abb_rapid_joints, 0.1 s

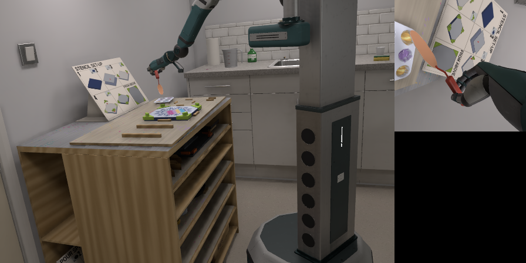R joints -19 72 70 -30 -72, 815 225 1023, 82 -33 -47, 37 93 0, 13, tips 15 32 124, 24 60 125, 6 60 125. Torso joints 842. Base. Camera -869 1216 1227, 77 -57 -28, -61 -79 -9
MoveAbsJ [-18.6,72.1,70.3,-30.2,-72.2], vmax, fine, tool0;
g_MoveTo 12.6;
Set_thumb [14.8,32.2,124.3];
Set_index [23.5,59.8,125.0];
Set_middle [6.1,59.7,125.1];
Set_torso [841.6];
Set_base [0.0,0.0,0.0];

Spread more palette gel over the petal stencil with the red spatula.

MoveAbsJ [-21.8,67.9,79.3,-32.6,-70.2], vmax, fine, tool0;
g_MoveTo 0.0;
Set_thumb [15.7,51.2,117.4];
Set_index [21.7,50.2,121.4];
Set_middle [5.4,51.0,121.3];
